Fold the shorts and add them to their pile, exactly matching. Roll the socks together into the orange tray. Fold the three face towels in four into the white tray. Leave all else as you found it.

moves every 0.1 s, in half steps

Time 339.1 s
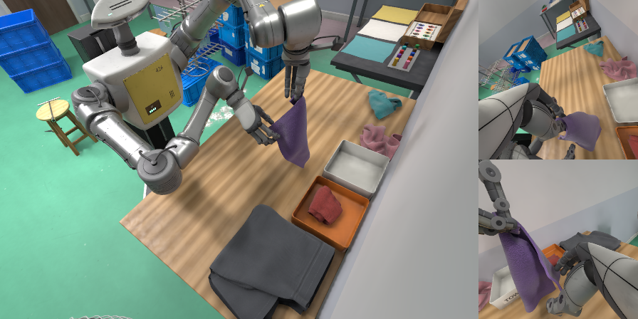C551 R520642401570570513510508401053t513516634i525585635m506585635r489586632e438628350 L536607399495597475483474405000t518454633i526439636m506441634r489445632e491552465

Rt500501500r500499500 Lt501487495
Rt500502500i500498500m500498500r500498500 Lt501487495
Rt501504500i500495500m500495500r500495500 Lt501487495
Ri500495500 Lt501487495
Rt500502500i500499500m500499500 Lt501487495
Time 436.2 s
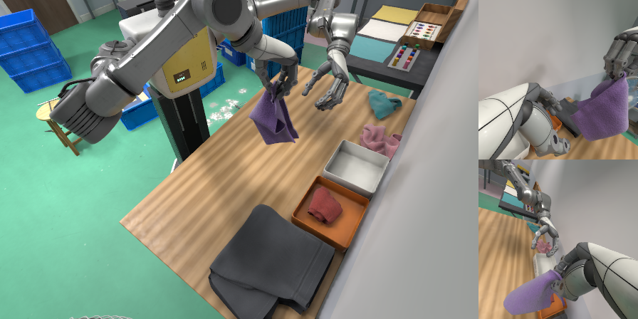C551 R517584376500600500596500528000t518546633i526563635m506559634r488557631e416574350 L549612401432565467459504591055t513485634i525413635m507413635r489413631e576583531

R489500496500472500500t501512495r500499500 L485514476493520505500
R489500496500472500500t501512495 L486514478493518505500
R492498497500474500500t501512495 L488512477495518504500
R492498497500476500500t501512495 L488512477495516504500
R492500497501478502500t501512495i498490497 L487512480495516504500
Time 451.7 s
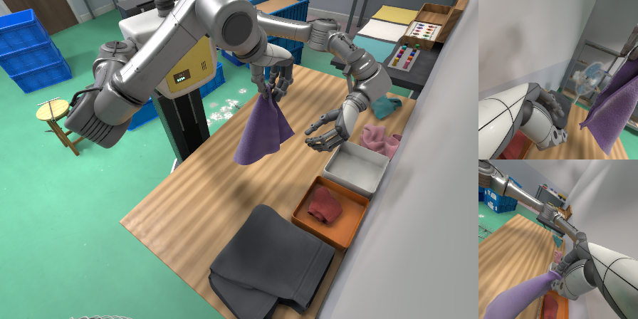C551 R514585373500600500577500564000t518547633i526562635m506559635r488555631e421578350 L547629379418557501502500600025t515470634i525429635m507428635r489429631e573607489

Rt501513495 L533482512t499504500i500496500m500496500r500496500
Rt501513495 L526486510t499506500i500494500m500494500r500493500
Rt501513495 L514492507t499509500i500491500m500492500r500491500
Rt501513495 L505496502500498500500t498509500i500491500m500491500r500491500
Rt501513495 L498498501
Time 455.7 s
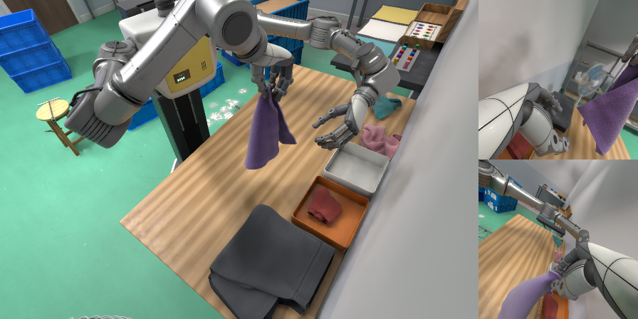C551 R514585373500600500577500564000t518547633i526562635m506559635r488555631e421578350 L552627380418557500500500600049t513482634i525416635m507416635r489416631e573605491

Rt501513495
Rt501513495
Rt501513495
Rt501513495
Rt501513495
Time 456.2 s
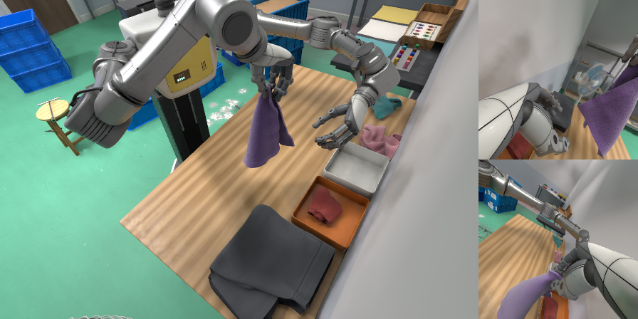C551 R514585373500600500577500564000t518547633i526562635m506559635r488555631e421578350 L552627380418557500500500600049t513482634i525416635m507416635r489416631e573605491

Rt501513495
Rt501513495
Rt501513495
Rt501513495
Rt501513495
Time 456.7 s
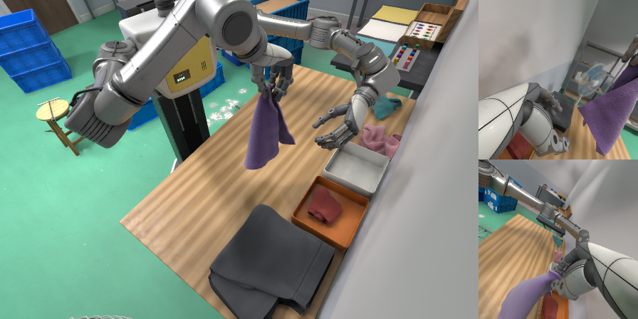C551 R514585373500600500577500564000t518547633i526562635m506559635r488555631e421578350 L552627380418557500500500600049t513482634i525416635m507416635r489416631e573605491

Rt501513495
Rt501513495
Rt501513495
Rt501513495
Rt501513495
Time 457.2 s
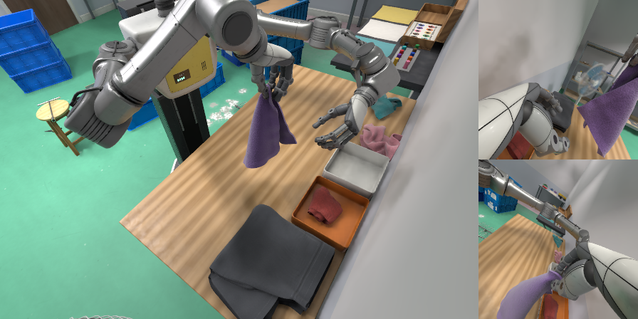C551 R514585373500600500577500564000t518547633i526562635m506559635r488555631e421578350 L552627380418557500500500600049t513482634i525416635m507416635r489416631e573605491

Rt501513495
Rt501513495
Rt501513495
Rt501513495
Rt501513495
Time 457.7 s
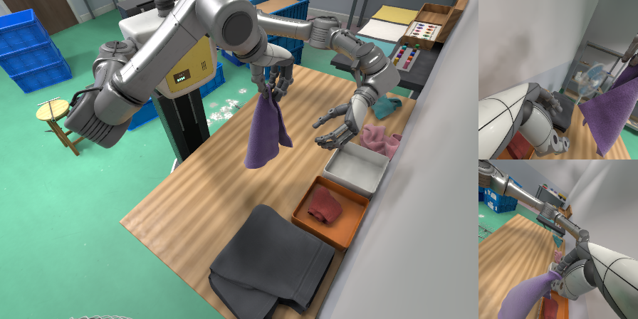C551 R514585373500600500577500564000t518547633i526562635m506559635r488555631e421578350 L552627380418557500500500600049t513482634i525416635m507416635r489416631e573605491

Rt501513495
Rt501513495
Rt501513495
Rt501513495
Rt501513495
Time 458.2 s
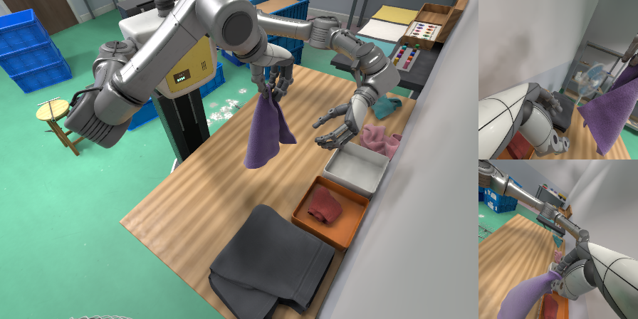C551 R514585373500600500577500564000t518547633i526562635m506559635r488555631e421578350 L552627380418557500500500600049t513482634i525416635m507416635r489416631e573605491

Rt501513495
Rt501513495
Rt501513495
Rt501513495
Rt501513495
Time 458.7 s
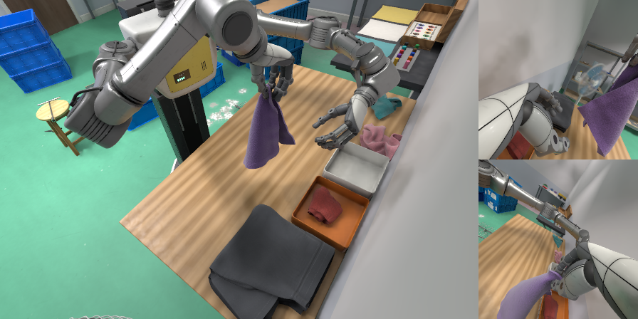C551 R514585373500600500577500564000t518547633i526562635m506559635r488555631e421578350 L552627380418557500500500600049t513482634i525416635m507416635r489416631e573605491

Rt501513495
Rt501513495
Rt501513495
Rt501513495
Rt501513495
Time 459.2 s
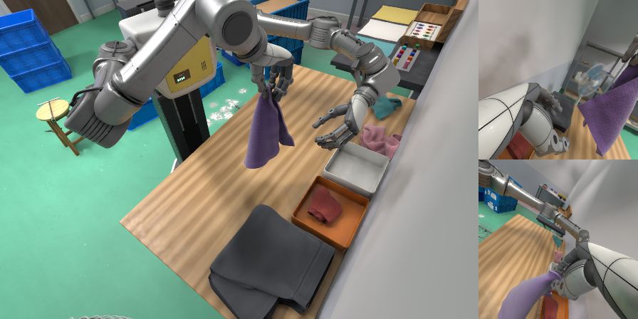C551 R514585373500600500577500564000t518547633i526562635m506559635r488555631e421578350 L552627380418557500500500600049t513482634i525416635m507416635r489416631e573605491

Rt501513495
Rt501513495
Rt501513495
Rt501513495
Rt501513495
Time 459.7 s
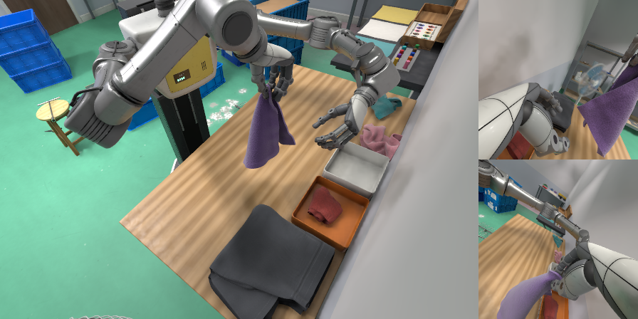C551 R514585373500600500577500564000t518547633i526562635m506559635r488555631e421578350 L552627380418557500500500600049t513482634i525416635m507416635r489416631e573605491

Rt501513495
Rt501513495
Rt501513495
Rt501513495
Rt501513495 L495496498500502500500m500501500
Rt501513495 L488490488500506500500
Rt501513495 L481486476501510502500t500499500i500501500
Rt501513495 L473482464501514502500r500501500
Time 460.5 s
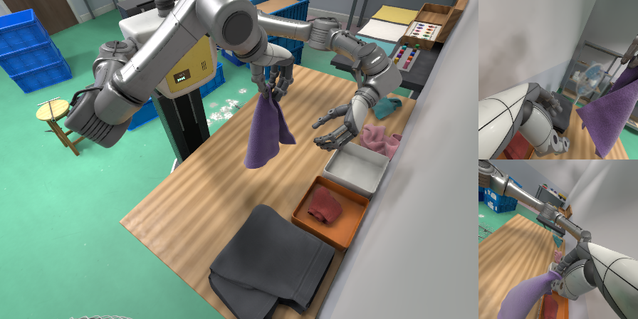C551 R514585374500600500577500564000t518547633i526562635m506559635r488555631e421578350 L551626379418557502503500600049t513482634i525417635m507417635r489416631e572605486

Rt501513495 L469480459500516500500i500500501
Rt501513495 L467478458500516500500t500495500i500502500m500502500
Rt501513495 L469480463500514500500t500500501i500501500m499500500r500501500
Rt501513495 L473484473500512500500t500500501m500501500
Rt501513495 L477490482500510500500t500501500i500501500r500501500
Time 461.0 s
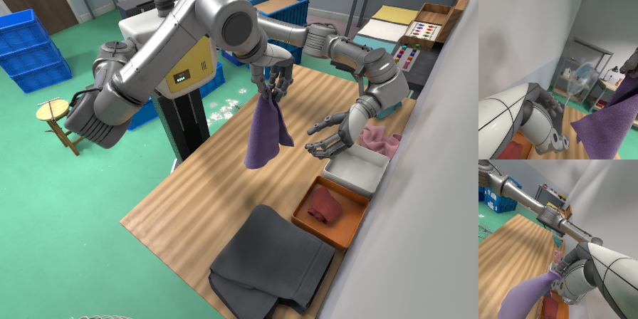C551 R514585373500600500577500564000t518547633i526562635m506559635r488555631e421578350 L544621369418556513516500599045t514480634i525418635m506418635r489417631e564602469

Rt501513495 L477496492500508500500
Rt501513495 L477502503500506500500m500501500r500501500
Rt501513495 L472506510500506500500t500499500
Rt501513495 L469510513e502510506
Rt501513495 L463512516500504500500e504512509
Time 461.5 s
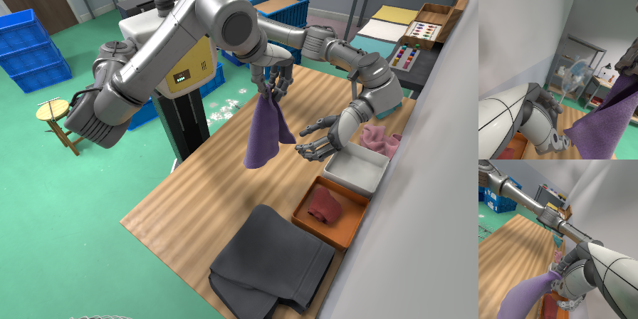C551 R513585373500600500577500564000t518547633i526562635m506559635r488555631e421578350 L537622368419556519523500597044t514479634i525419635m507419635r489418631e563603467

Rt501513495 L464510518500504500500i500501500m500501500r500501500e505510511
Rt501513495 L464510518500504500500
Rt501513495 L470510515
Rt501513495 L475508513498502501500t500499500
Rt501513495 L482506510
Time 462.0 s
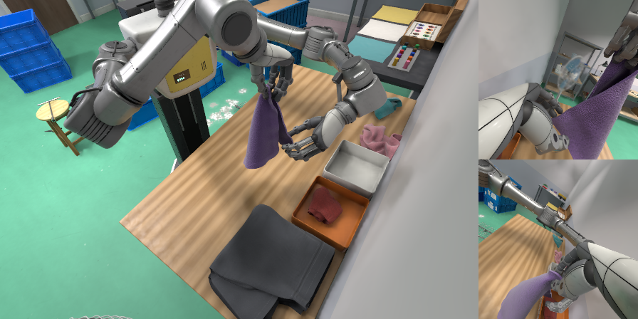C551 R513585373500600500577500564000t518547633i526562635m506559635r488555631e421578350 L530625371420556521525500597043t514479634i525420635m507420635r489419631e565606472

Rt501513495 L490502507
Rt501513495
Rt501513495
Rt501513495
Rt501513495
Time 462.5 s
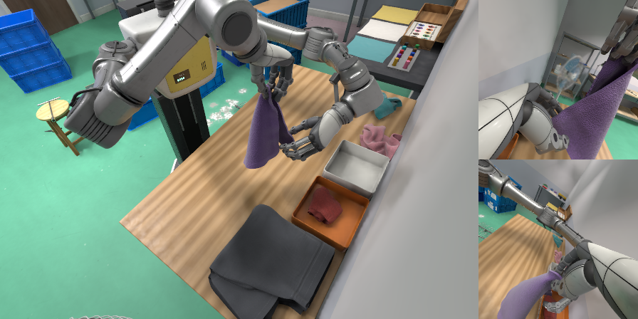C551 R513585373500600500577500564000t518547633i526562635m506559635r488555631e421578350 L528626372420556521526500597042t514478634i525420635m507420635r489419631e566607472

Rt501513495
Rt501513495
Rt501513495 L499498503
Rt501513495
Rt501513495
Rt501513495
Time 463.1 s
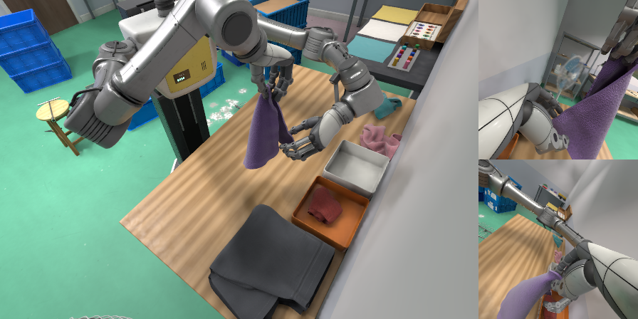C551 R514585373500600500577500564000t518547633i526562635m506559635r488555631e421578350 L528626372420556521526500597042t514478634i525420635m507420635r489419631e566607472

Rt501513495
Rt501513495 Lt500499500i500501500m500501500r500501500
Rt501513495 Li500501500m500500501r500504500
Rt501513495 Lt500495499i500503500m500501500
Rt501513495 Lt500499500i500501500r500501500
Rt501513495 Lt500499500i500501500r500501500
Rt501513495 Lt500493499i500504499m500503499
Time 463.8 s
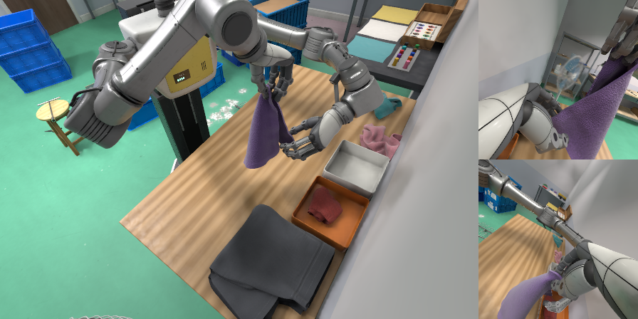C551 R514585373500600500577500564000t518547633i526562635m506559635r488555631e421578350 L528626372420556521526500597038t514476634i525422635m506421635r489422631e566607472

Rt501513495 Lt500498500i500502500m500502500
Rt501513495 Lt500498500i500503500m500504500r500503500
Rt501513495 Lt500499500i500500501m500500501
Rt501513495 Lt500501500r500501500
Rt501513495 Lt500499500i500502500m500503500r500501500
Rt501513495 Lt500497501i500505500m500506500r500503500
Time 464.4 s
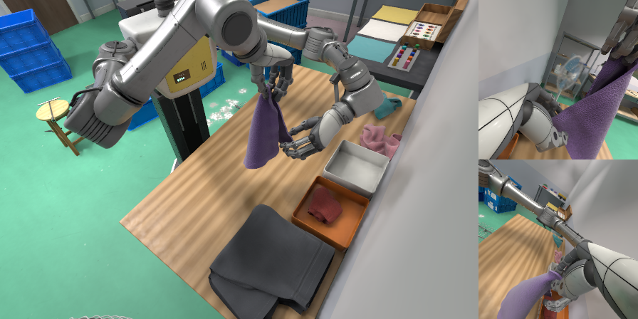C551 R514585373500600500577500564000t518547633i526562635m506559635r488555631e421578350 L528626372420556521526500597031t515473634i525425636m506424636r489426631e566607472

Rt501513495 Lt500501501i500502500m500501500
Rt501513495 Lt500495499i500505499m500501499
Rt501513495 Lt500498500i500502500m500503500r500502500
Rt501513495 Lt501496500i500503500m500505500r500503500
Rt501513495 Lm500504500
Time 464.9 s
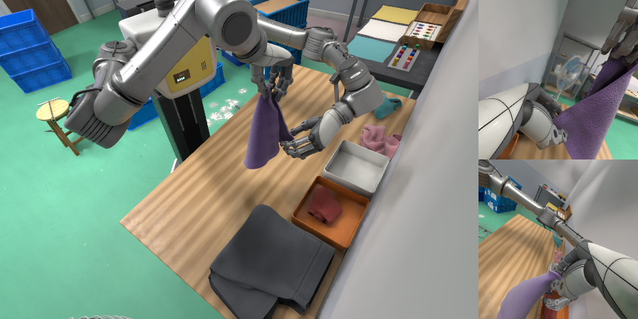C551 R514585373500600500577500564000t518547633i526562635m506559635r488555631e421578350 L528626372420556521526500597022t515469634i525431636m506430635r489430631e566607472

Rt501513495 Lt500496499i500503499m500501499
Rt501513495 Lt500499500i500501500m500501500
Rt501513495 Lt500497500i500503500m500504500r500503500
Rt501513495 Lt500497499i500501500m500501500
Rt501513495 Lt500501500r500501500
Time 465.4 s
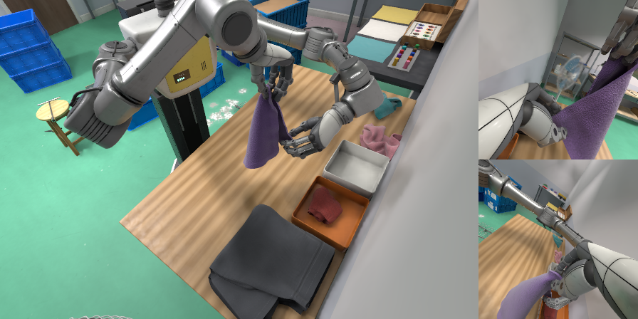C551 R514585373500600500577500564000t518547633i526562635m506559635r488555631e421578350 L528626372420556521526500597013t516464634i525434635m506434635r489434631e566607472

Rt501513495 Lt500501500m500499500r500501500
Rt501513495 Lt500494499i500504499m500502500
Rt501513495 Lt501487496i499507498m500504499
Rt501513495 Lt501484495i499508497m500505498
Rt501513495 Lt499504502i501498502m500500501r500501500
Rt501513495 Li501497502m500502502r500505500
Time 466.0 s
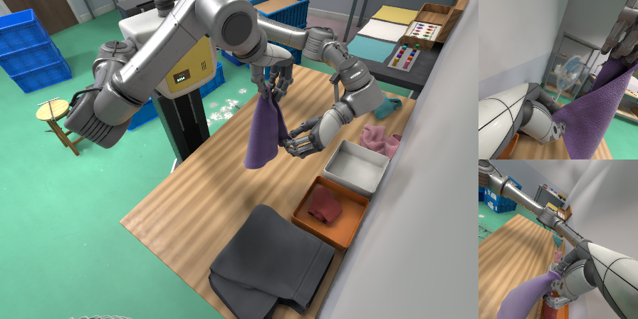C551 R514585373500600500577500564000t518547633i526562635m506559635r488555631e421578350 L528626372420556521526500597002t518456632i524438634m506437634r489435631e566607472

Rt501513495 Lt498509502i501495501
Rt501513495 Li500497500m500505500r500505500
Rt501513495 Lm500506499r500505500
Rt501513495 Lm500506499r500505500
Rt501513495 Lm500505500r500505500
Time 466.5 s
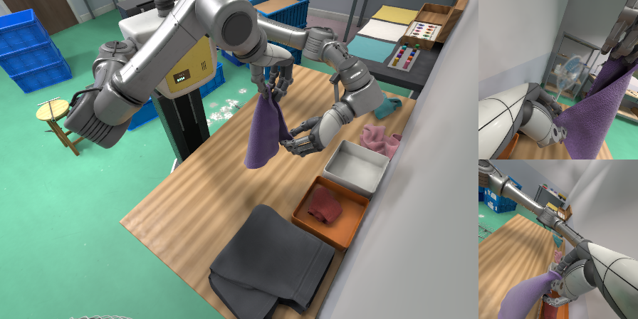C551 R514585373500600500577500564000t518547633i526562635m506559635r488555631e421578350 L528626372420556521526500597010t516465634i525434635m506443635r489443631e566607472

Rt501513495 Lm500504500r500505500
Rt501513495 Lm500505500r500504500
Rt501513495 Lt500494499i499504499m500501499r500499500
Rt501513495 Lt501487497i499507498m500501498
Rt501513495 Lt502482495i499510497m500503498r500498500
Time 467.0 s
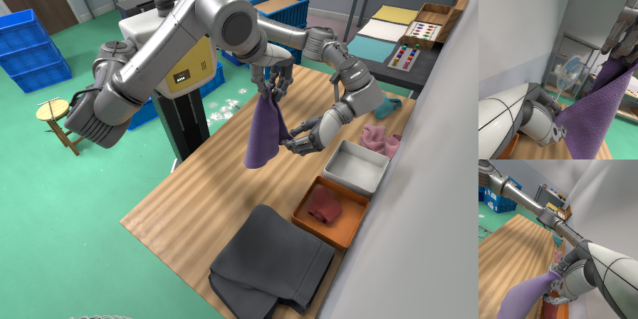C551 R514585373500600500577500564000t518547633i526562635m506559635r488555631e421578350 L528626372420556521526500597003t517462634i524438634m507446635r489446631e566607472

Rt501513495 Lt501485495
Rt501513495 Lt501487495m499507497r500501500
Rt501513495 Lt501486495i499504499r500502500
Rt501513495 Lt501486495
Rt501513495 Lt501487495
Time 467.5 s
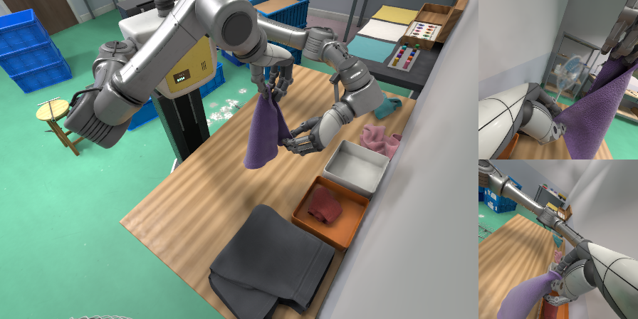C551 R514585373500600500577500564000t518547633i526562635m506559635r488555631e421578350 L528626372420556521526500597000t517459633i524442633m506445636r489447632e566607472

Rt501513495 Lt501486495
Rt501513495 Lt501486495
Rt501513495 Lt501486495
Rt501513495 Lt501486495
Rt501513495 Lt501486495
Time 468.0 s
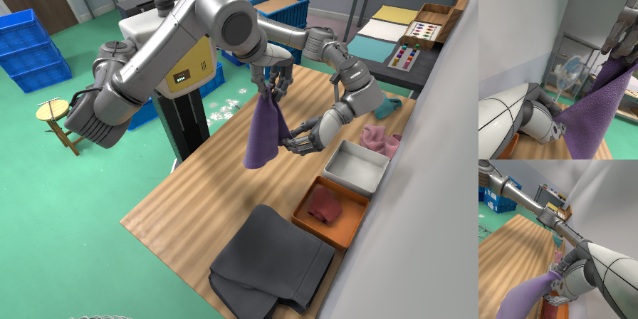C551 R514585373500600500577500564000t518547633i526562635m506559635r488555631e421578350 L528626372420556521526500597000t517458633i524442634m506445636r489447632e566607472

Rt501513495 Lt501486495
Rt501513495 Lt501486495m500508497
Rt501513495 Lt501486495
Rt501513495e500494500 Lt501486495e494494492
R499500503t501513495e497490497 L499500503t501486495i500505499r500501500e494490492
Rt501513495e496490495 Lt501486495e494486492
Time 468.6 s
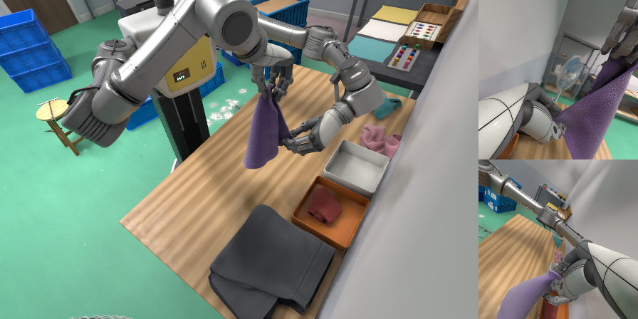C551 R514585373500600500577500564000t518547633i526562635m506559635r488555631e420576350 L529625372420556521526500597000t517459633i524442634m507445636r489447632e566605472

Rt501513495e498492494 Lt501485495e494488492
Rt501513495e496490495 Lt501485495m499508497e492484491
Rt501513495e496486495 Lt501485495i499505498r500501500e492484491
Rt501513495e496486495 Lt501484495e492482491
Rt501513495e497488497 L497498503t501484495m499509496e492482491
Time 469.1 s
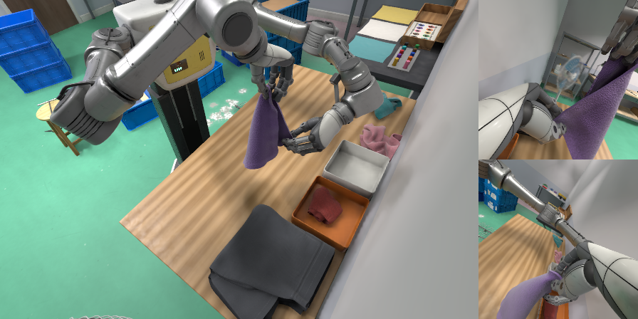C551 R514585373500600500577500564000t518547633i526562635m506559635r488555631e418572349 L528626372420556521526500597000t517459634i524443634m507445637r489448632e565601472

Rt501513495e498488496 Lt501484494i499506498e489482490
R496498502t501513495e499490498 Lt501484494e491486489
Rt501513495e499490498 Lt501484494e491488489
R497498503t501513495 Lt502484494
R499494503t501513495 Lt502484494
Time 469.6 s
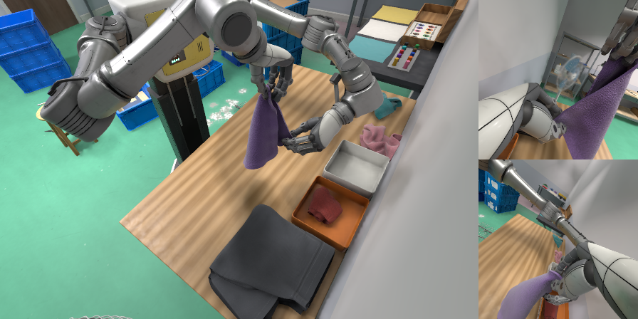C551 R513585373500600500577500564000t518547633i526562635m506559635r488555631e416569348 L528626372420556521526500597000t517459634i524443634m508445637r489449632e564597472

Rt501513495 Lt502484494
R499496503t501513495 Lt502484494
Rt501513495 Lt502484494
Rt501513495 Lt502484494
Rt501513495 Lt502484494
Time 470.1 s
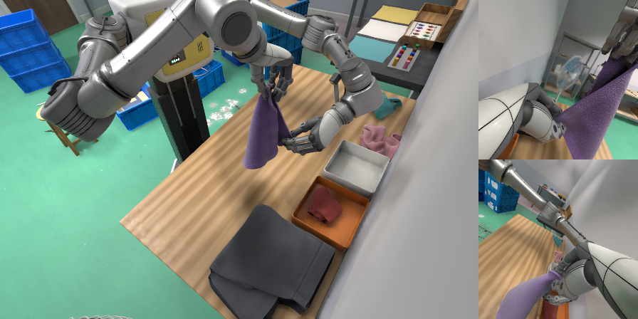C551 R513585373500600500577500564000t518547633i526562635m506559635r488555631e416569348 L528626372420556521526500597000t517459634i524443634m508445637r489449632e564597472

Rt501513495 Lt502484494
Rt501513495 Lt502484494
Rt501513495 Lt502484494
R498498501500502500500t501513495 L497496503t502484494
R496502502498506501500t501513495 L500496509500496496500t502484494
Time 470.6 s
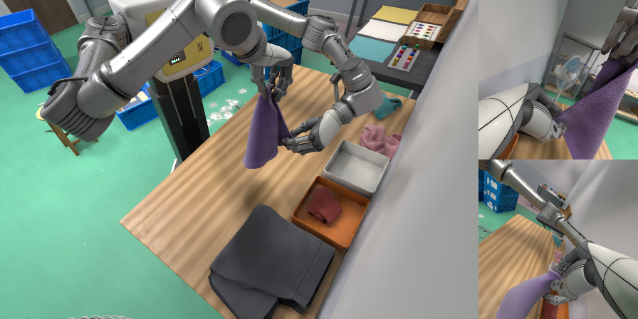C551 R513585373500600500578500563000t518547633i526562635m506559635r488555631e416569348 L528626372420556521526500597000t517459634i524443634m508445637r489449632e564597472

R494506502498510501500t501513495 L501494513501490493500t502484494
R494506502498512501500t501513495 L503494518501486493500t502484494
R494508501498514501500t501513495 L502494521500486491500t502484494
R494510501499518503500t501513495 L503494523502484488500t502484494
R492512501499520503500t501513495 L503492523502482488500t502484494
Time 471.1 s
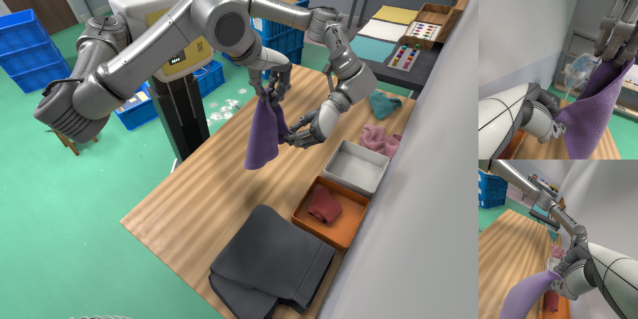C551 R512587373499600499584502554000t518547633i526561635m506559635r488555631e413569347 L529625376423562513515498599000t517459634i524443634m508445637r489449632e569594482

R491514500499520503500t501513495 L504494524501480487500t502484494e521472543
R491516500498520501500t501513495 L503494527501480487500t502484494e520464541
R492514501498522501500t501513495 L503494527501480487500t502484494
R490516502499522503500t501513495 L504496529503480486500t502484494
R492516501499522503500t501513495 L504494529503480486500t502484494
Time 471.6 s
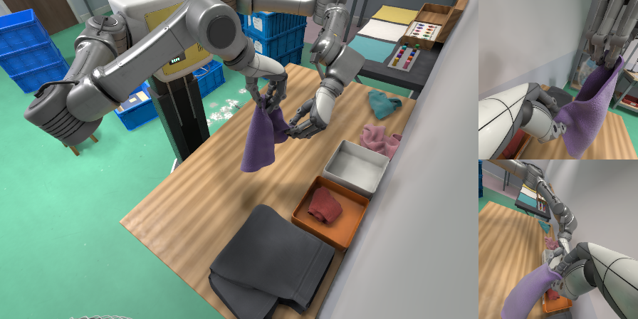C551 R510592373496600498594504535000t518547633i526561635m506559635r488555631e409570346 L531624382430572500495495600000t517458634i524443634m508445637r489449632e575585495

R493518503499522503500t501513495m500495498 L502494530503480486500t502484494
R492520506499522503500t501513495 L501496532504480485500t502484494
R490522507497522503500t501513495 L502498534508480483500t502484494
R487526506498524505500t501513495 L500498539510478483500t502484494
R487528506500526504500t501513495 L499498542509478481500t502484494
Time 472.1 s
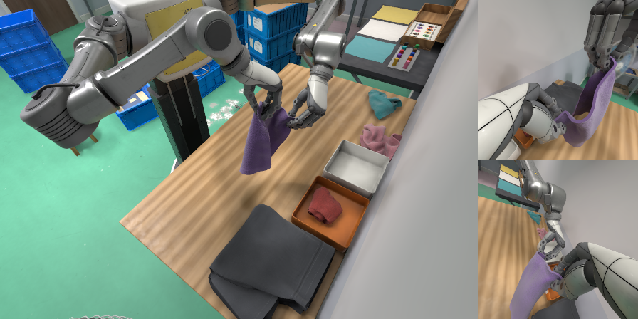C551 R508598373492600499599508515000t518547633i526561635m506559635r488555631e406571346 L533624391442581492475491596000t517458634i524443634m508445637r489449632e577574505

R487532506500526504500t501513495 L498498545511478480500t502484494
R488532507500524504500t501513495 L498500545513478479500t502484494
R488534507501524506500t501513495 L497502543514478481500t502484494
R488534507501524506500t501513495 L496502541514478481500t502484494
R488532507500524504500t501513495 L494500537514480481500t502484494
